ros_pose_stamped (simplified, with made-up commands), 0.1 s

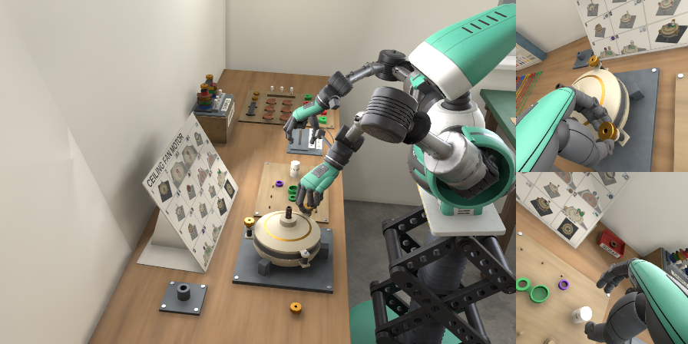R 442 -209 151, 0 1 -100, 100 1 0, 51, tips 15 14 124, 23 80 125, 6 80 125, -10 40 66, -22 39 60. L 409 97 102, 1 1 -100, -78 -62 -1, 18, tips 14 -29 124, 24 -63 126, 5 -62 124, -9 -41 62, -21 -40 56. Base. Camera 456 1283 926, 7 -85 -52, -99 -10 3
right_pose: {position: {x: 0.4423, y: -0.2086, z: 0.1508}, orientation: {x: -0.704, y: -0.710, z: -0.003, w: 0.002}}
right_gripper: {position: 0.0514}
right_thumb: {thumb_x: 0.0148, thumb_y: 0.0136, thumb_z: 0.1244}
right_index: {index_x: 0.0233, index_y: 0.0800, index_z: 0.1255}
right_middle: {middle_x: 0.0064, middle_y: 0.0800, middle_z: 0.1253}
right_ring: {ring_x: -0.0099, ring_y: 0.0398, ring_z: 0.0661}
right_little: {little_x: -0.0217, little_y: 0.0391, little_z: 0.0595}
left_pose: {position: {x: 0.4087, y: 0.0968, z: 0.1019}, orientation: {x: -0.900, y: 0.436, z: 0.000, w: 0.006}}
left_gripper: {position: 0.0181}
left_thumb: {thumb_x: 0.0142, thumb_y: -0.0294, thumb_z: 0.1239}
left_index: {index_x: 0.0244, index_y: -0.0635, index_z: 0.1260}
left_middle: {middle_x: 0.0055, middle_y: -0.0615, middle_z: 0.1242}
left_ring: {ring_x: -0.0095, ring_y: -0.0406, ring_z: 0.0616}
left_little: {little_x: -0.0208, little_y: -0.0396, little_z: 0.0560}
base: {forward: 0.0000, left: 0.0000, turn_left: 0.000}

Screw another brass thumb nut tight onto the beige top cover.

right_pose: {position: {x: 0.4423, y: -0.2086, z: 0.1506}, orientation: {x: -0.704, y: -0.710, z: -0.003, w: 0.002}}
right_gripper: {position: 0.0512}
right_thumb: {thumb_x: 0.0148, thumb_y: 0.0141, thumb_z: 0.1244}
right_index: {index_x: 0.0233, index_y: 0.0796, index_z: 0.1255}
right_middle: {middle_x: 0.0063, middle_y: 0.0793, middle_z: 0.1254}
right_ring: {ring_x: -0.0099, ring_y: 0.0398, ring_z: 0.0658}
right_little: {little_x: -0.0216, little_y: 0.0391, little_z: 0.0591}
left_pose: {position: {x: 0.4074, y: 0.0951, z: 0.1025}, orientation: {x: -0.762, y: 0.647, z: 0.000, w: 0.002}}
left_gripper: {position: 0.0035}
left_thumb: {thumb_x: 0.0163, thumb_y: -0.0464, thumb_z: 0.1181}
left_index: {index_x: 0.0223, index_y: -0.0503, index_z: 0.1220}
left_middle: {middle_x: 0.0054, middle_y: -0.0556, middle_z: 0.1216}
left_ring: {ring_x: -0.0105, ring_y: -0.0406, ring_z: 0.0594}
left_little: {little_x: -0.0209, little_y: -0.0396, little_z: 0.0545}
base: {forward: 0.0001, left: -0.0001, turn_left: 0.000}
